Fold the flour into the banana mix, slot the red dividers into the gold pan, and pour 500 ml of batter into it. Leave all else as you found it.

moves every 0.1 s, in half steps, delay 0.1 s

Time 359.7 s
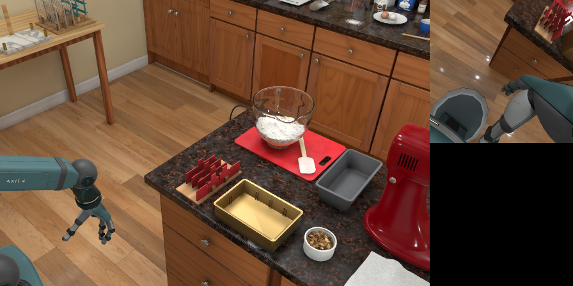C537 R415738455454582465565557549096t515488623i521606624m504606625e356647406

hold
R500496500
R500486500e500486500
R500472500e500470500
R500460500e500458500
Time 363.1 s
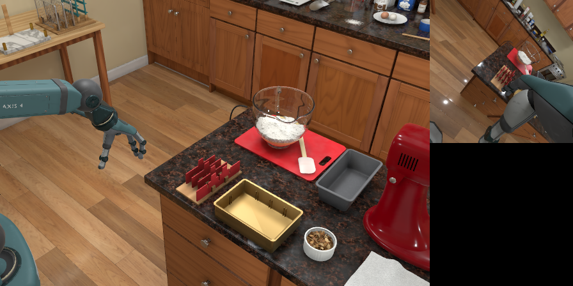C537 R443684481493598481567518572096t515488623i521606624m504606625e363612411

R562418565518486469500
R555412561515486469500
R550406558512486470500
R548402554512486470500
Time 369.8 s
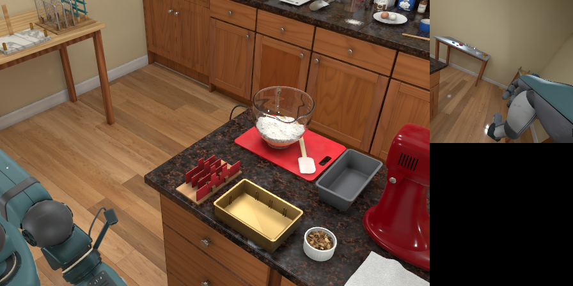C537 R474675352533594508557486419022t516521606i517573607m506543574e367612418

R412526407510542494500
R408528411510542494500
R405528417510542494500
R402528422510540494500
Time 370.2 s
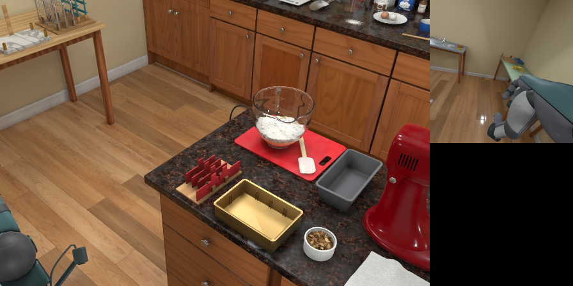C537 R457681334539592505531492405022t516521606i517573607m506543574e367612419

R402528425508540493500
R406526431508538493500
R427520445505528496500
R450512463504518497500
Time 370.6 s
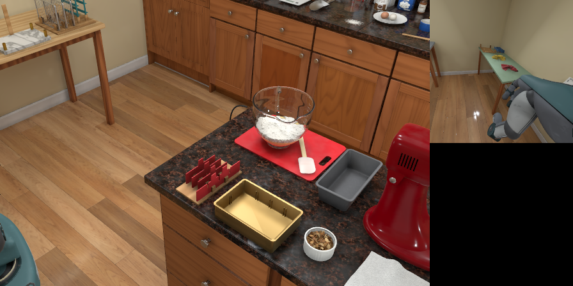C537 R439687319545589500502499400022t516521606i517573607m506543574e368612419

R472506480501510498500
hold
hold
R497500498
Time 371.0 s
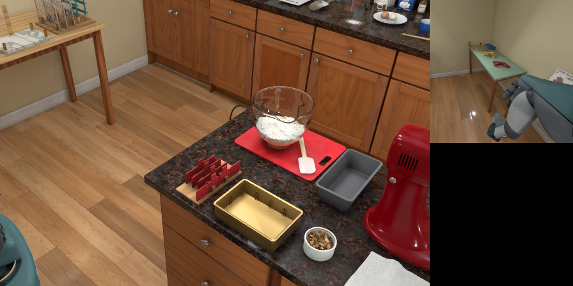C537 R433688315546589497494500400022t516521606i517573607m506543574e369612418

hold
hold
B500500502
B502500508
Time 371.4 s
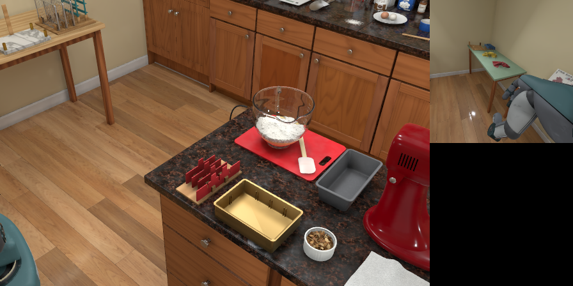C537 R432688315546589497494500400022t516521606i517573607m506543574e369612418

B503500516
B505500526
B507500534
R502500501 B509500543
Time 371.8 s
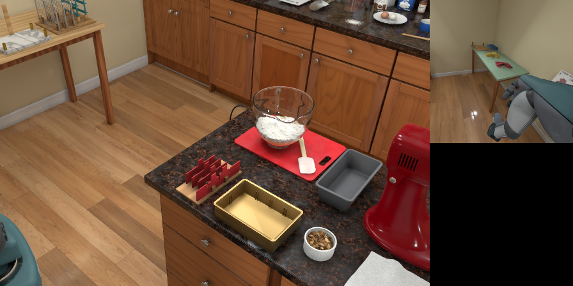C537 R437688318546589499498500400022t516521606i517573607m506543574e369612419

B510500550
B511501557
B513501563
B514501569
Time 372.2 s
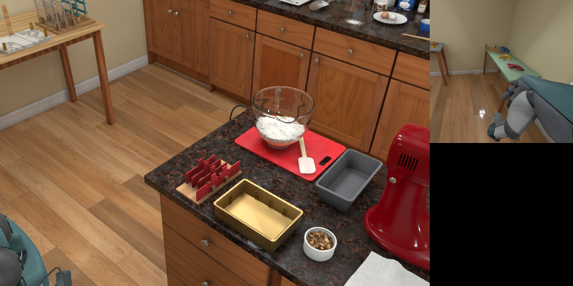C537 R452688333546589506512500401022t516521606i517573607m506543574e370612423

R501500503 B515501574
B515501578
B516501581
B517501583
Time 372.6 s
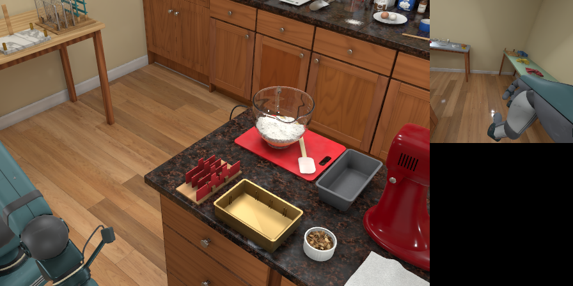C537 R470688359544589515533500406022t516521606i517573607m506543574e371612430

B518501585
B517501586
B517502586
B517502584
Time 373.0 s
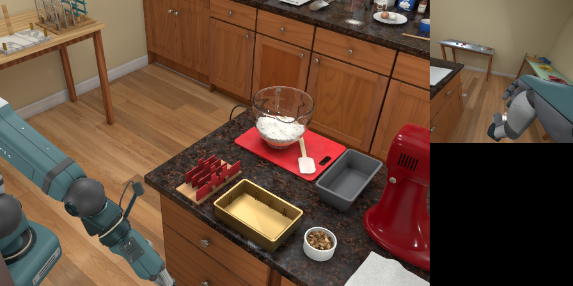C537 R485688398538589526557500418022t516521606i517573607m506543574e370612439

B516501581
B515501577
B515501574
B514501569
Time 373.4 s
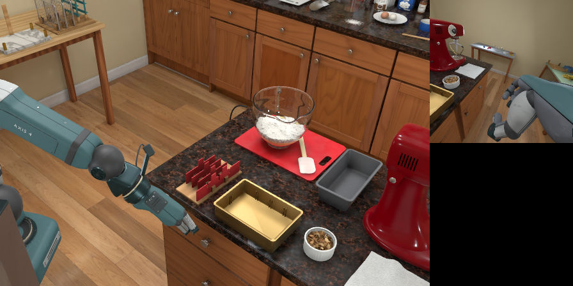C537 R488688429531589534573500432022t516521606i517573607m506543574e368612444

B513501563
B512501557
B510501549
R500500500 B508501541
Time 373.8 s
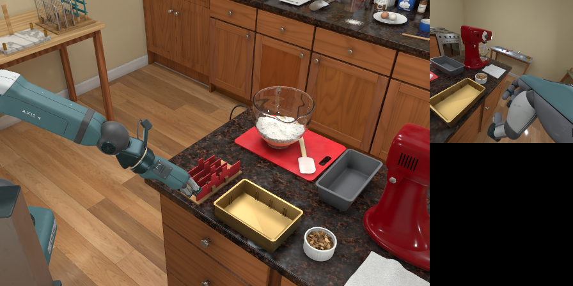C537 R486688457525589539585500447022t516521606i517573607m506543574e364612450

B507501533
B505501525
B503501516
R501500498 B501500508
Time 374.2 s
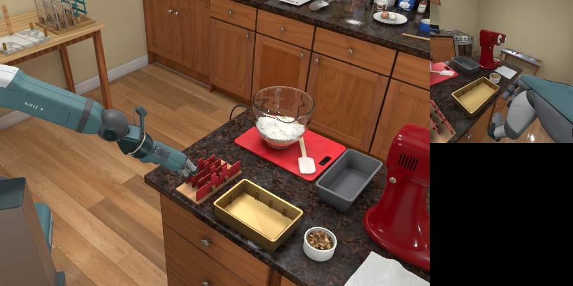C537 R482688472520589541590500456022t516521606i517573607m506543574e362612452

B502500501
B506500497
B511500494
B517500491
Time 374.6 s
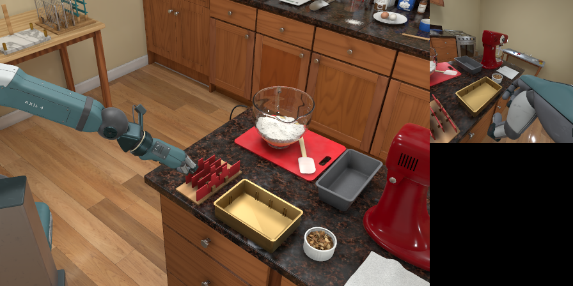C537 R482688474520589542590500457022t516521606i517573607m506543574e361612454

B522500488
B527500486
B531500483
B536500480
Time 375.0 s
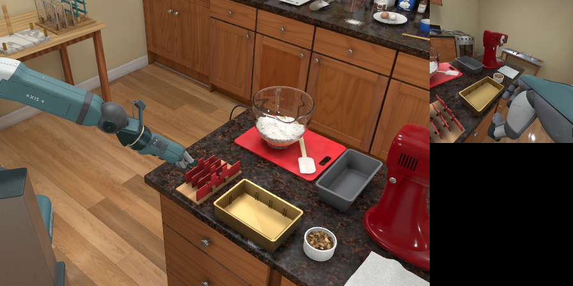C537 R480688479521589541589500455022t516521606i517573607m506543574e360612462

R500500500 B541499478
B546499476
B549499476
B553499474
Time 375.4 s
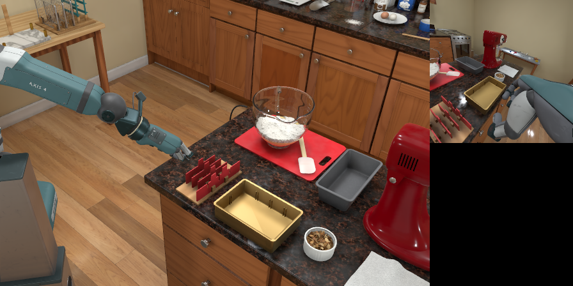C537 R478688490524589540586500449022t516521606i517573607m506543574e357612484

B557499472
B561498470
B564498468
B567498467
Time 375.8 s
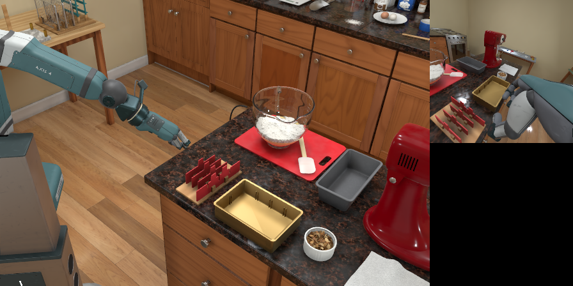C537 R477688503526589538582500443022t516521606i517573607m506543574e355612502

R501500498 B569498467
B571497465
B573497465
B575497466
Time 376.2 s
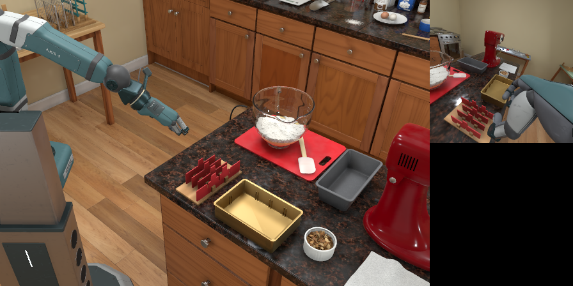C537 R476688520530589535576500435022t516521606i517573607m506543574e355612531

B576497466
B577497464
B578497464
B577497464
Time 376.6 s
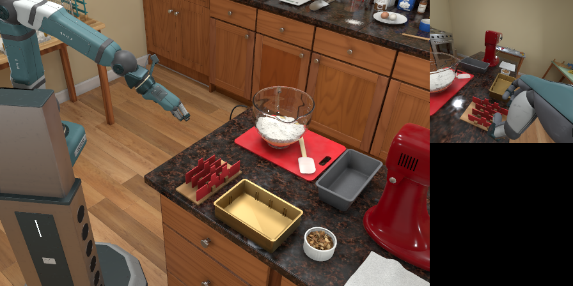C537 R477688539534589531568500427022t516521606i517573607m506543574e358612563

B577497464
B576497465
B576497466
B574498466
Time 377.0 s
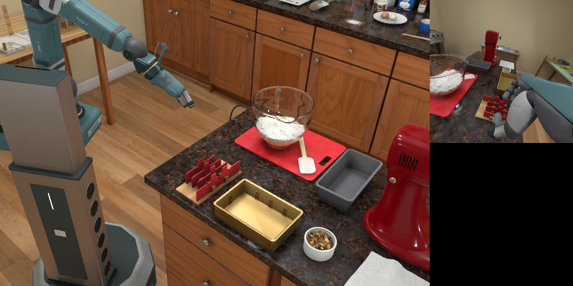C537 R480688558537589528560500420022t516521606i517573607m506543574e365612595

B573498467
B571498466
B569498466
B566498468
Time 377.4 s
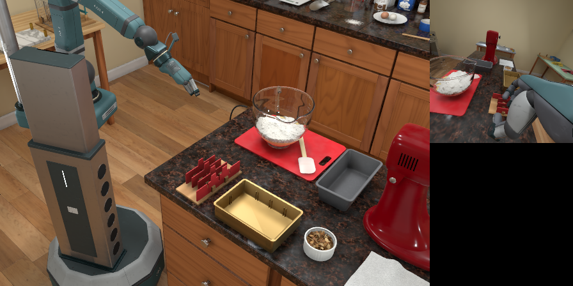C537 R485688577539589524552500414022t516521606i517573607m506543574e374612625

B563498470
B559498472
B556498474
B553498476
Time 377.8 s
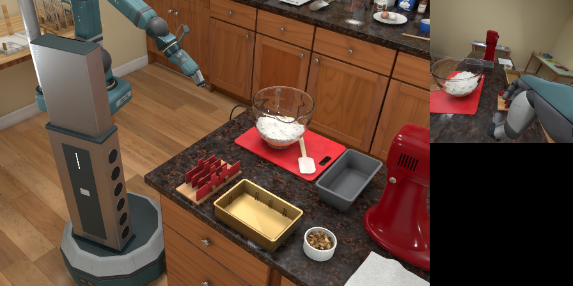C537 R491688592541589520544500410022t516521606i517573607m506543574e385612650

B548499478
R500500500 B544499481
B540499482
B535499483
